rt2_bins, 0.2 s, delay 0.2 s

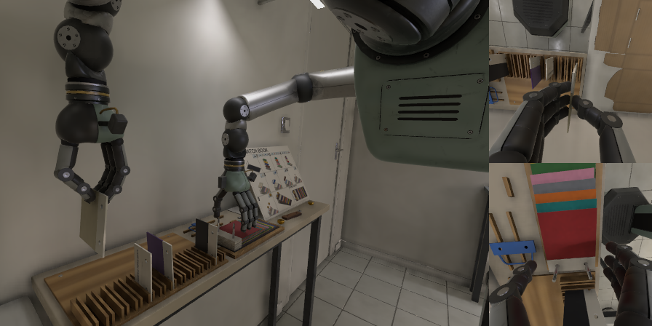R 487 -20 901, -1 1 -100, -100 -1 1, 108, tips 0 -64 145, 23 62 146, 0 62 147, -23 62 147. L 473 345 1048, -1 -2 -100, -1 100 -2, 0, tips 0 9 144, 23 -6 146, 0 -6 146, -23 -6 146. Base. Camera 28 496 1166, 63 -77 -14, -77 -64 5

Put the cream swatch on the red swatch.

0 128 128 143 128 127 138 23 128 127 128 128 129 128 128 130 128 128 130 128 128 128 128 128 128 128 255 128 128 128 128 128 128 128 128 128 128 128 128 128 128 128
